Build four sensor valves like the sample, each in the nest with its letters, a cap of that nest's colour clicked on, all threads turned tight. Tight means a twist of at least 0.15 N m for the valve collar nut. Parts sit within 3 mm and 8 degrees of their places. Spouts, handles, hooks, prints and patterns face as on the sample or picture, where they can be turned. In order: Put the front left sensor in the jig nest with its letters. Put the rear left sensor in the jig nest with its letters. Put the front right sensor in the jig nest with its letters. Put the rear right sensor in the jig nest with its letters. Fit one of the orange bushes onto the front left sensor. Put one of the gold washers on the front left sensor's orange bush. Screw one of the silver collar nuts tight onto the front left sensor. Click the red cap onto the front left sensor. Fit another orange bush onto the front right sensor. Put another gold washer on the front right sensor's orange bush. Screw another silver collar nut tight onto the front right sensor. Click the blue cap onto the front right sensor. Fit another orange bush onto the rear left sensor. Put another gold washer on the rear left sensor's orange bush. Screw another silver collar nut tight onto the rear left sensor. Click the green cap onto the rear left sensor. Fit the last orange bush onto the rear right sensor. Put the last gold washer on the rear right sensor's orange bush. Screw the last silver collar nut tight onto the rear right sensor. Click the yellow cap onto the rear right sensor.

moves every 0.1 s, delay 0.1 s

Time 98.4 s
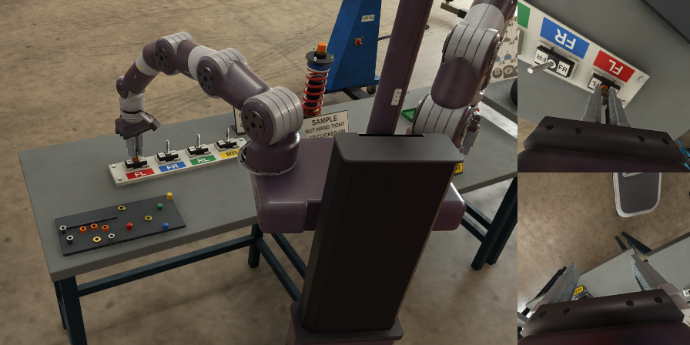C537 R652702551501600501401501489094e637580529 L427742577500600500422500437013e463639540

L501499498500559499500
L501499498500558499500
L501500498500554500500
L501500498500535500500
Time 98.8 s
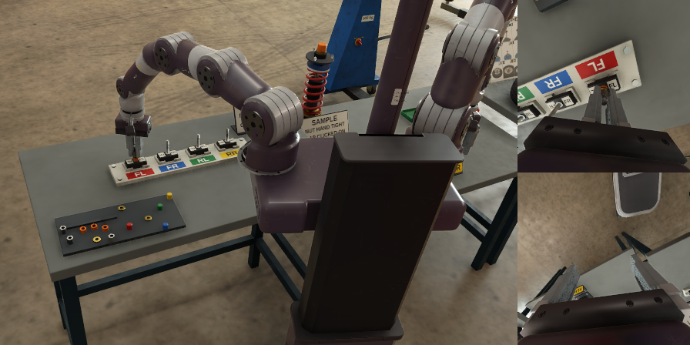C537 R652702551501600500401501489094e637580529 L427742577500600500402500518014e463639539

hold
hold
hold
L501499498499525500500
